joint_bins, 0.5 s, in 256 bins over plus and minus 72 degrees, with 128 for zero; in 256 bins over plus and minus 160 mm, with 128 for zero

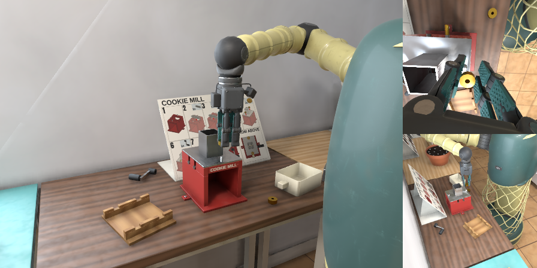R joints 113 48 80 137 106 84 -138, 481 -108 206, 1 1 -100, -70 71 0, 26. Torso joints 584. Base. Camera 116 598 469, 52 -80 -30, -84 -54 -1

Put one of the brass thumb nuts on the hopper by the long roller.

125 129 126 128 123 127 115 0 128 128 128 128
